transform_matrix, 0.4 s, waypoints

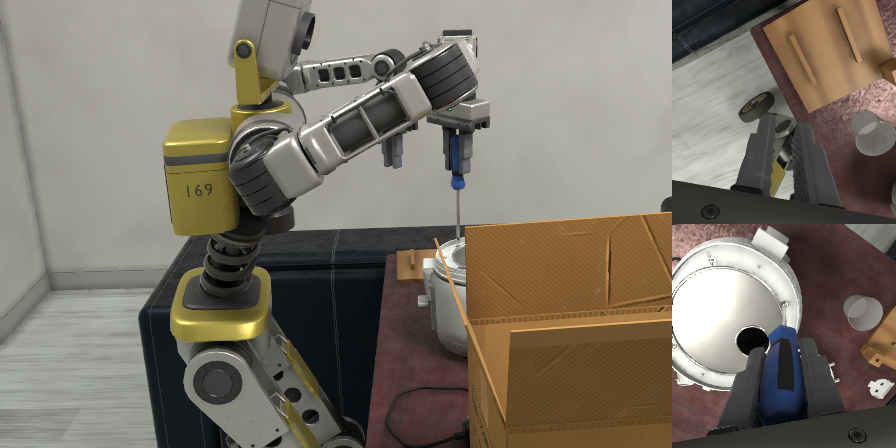R 378 41 328, -2 0 -100, -59 81 2, 24. L 291 391 243, -1 0 -100, 69 -73 0, 15. Base. Camera 128 -1618 817, 1 94 -33, 100 -4 -7
right matrix: -0.805 -0.593 -0.024 0.378 -0.593 0.805 0.004 0.041 0.017 0.017 -1.000 0.328; gripper: 0.024
left matrix: 0.726 0.688 -0.007 0.291 0.688 -0.726 -0.001 0.391 -0.006 -0.004 -1.000 0.243; gripper: 0.015
base: 0.000 0.000 0.000

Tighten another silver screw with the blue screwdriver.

right matrix: -0.020 -1.000 -0.022 0.378 -1.000 0.020 0.013 0.040 -0.012 0.022 -1.000 0.327; gripper: 0.000
left matrix: 0.726 0.688 -0.007 0.290 0.688 -0.726 -0.001 0.390 -0.006 -0.004 -1.000 0.243
